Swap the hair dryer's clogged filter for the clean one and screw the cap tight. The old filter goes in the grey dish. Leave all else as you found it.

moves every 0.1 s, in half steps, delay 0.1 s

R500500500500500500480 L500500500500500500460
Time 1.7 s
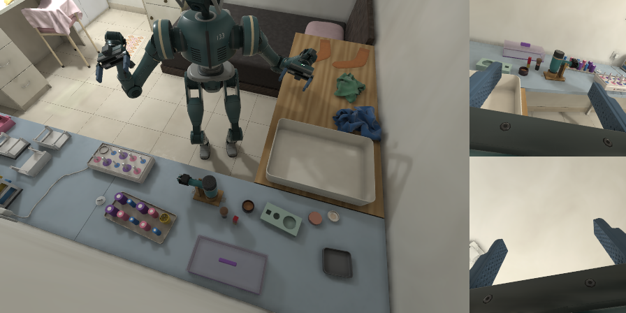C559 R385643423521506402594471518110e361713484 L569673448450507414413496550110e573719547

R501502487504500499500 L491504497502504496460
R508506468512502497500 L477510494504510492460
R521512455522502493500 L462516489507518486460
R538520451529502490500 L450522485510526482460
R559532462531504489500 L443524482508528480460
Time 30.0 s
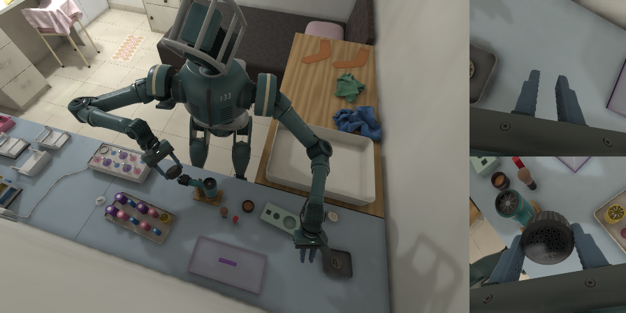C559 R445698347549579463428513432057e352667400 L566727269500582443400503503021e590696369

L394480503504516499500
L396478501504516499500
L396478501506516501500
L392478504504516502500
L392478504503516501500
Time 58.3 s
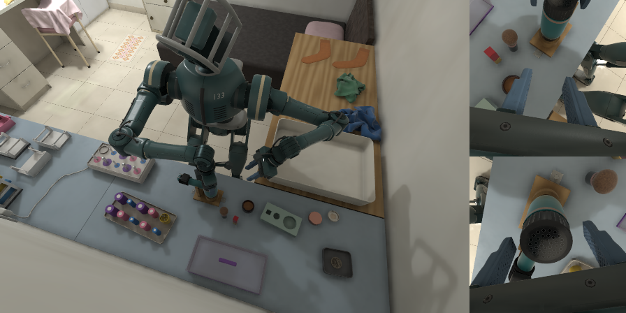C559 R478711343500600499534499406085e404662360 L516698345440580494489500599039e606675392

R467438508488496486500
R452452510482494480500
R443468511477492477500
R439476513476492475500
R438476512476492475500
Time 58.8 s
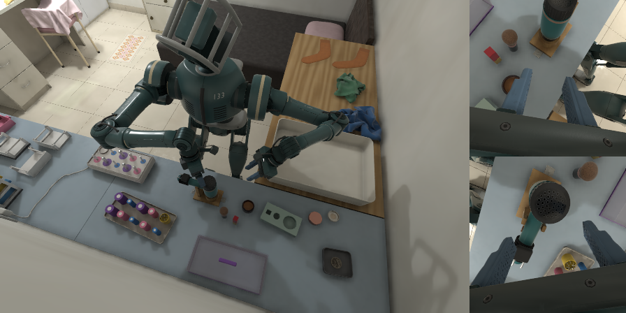C559 R466699345517597485537479409085e381661369 L516698345440580494489500599039e606675392

R438476512476492478500
R441476512477492479500
R448478512480494480500
R456482510482496483500
R466488506488496489500
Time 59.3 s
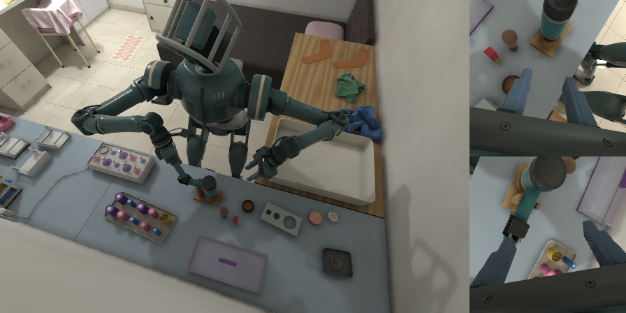C559 R450692349538586466535453419085e358666389 L516698345440580494489500599039e606675392

R477492505493496493500
R489494502495498496500
hold
hold
hold
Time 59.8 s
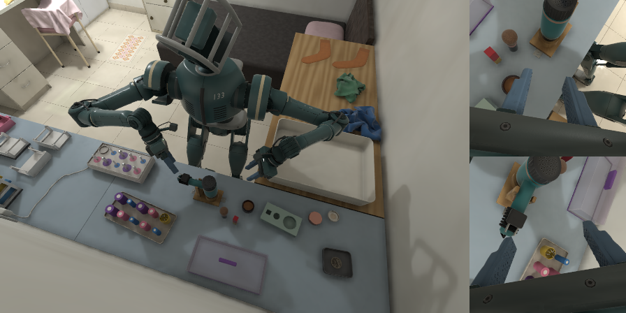C559 R446690349543582462534446423085e355667395 L516698345440580494489500599039e606675392

hold
hold
hold
hold
hold
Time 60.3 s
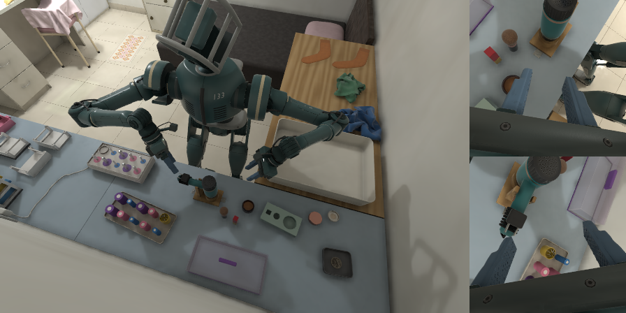C559 R446690349543582462534446423085e355667394 L516698345440580494489500599039e606675392

hold
hold
hold
hold
hold
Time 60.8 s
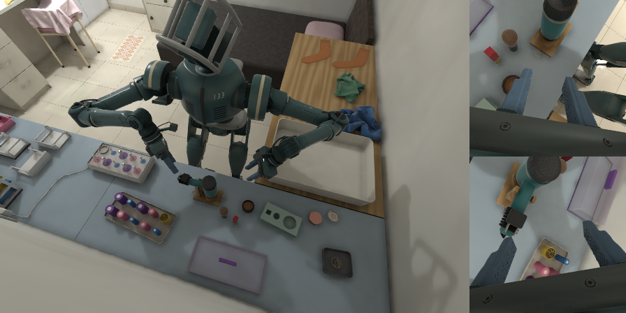C559 R446690349543582462534446423085e355667394 L516698345440580494489500599039e606675392

done
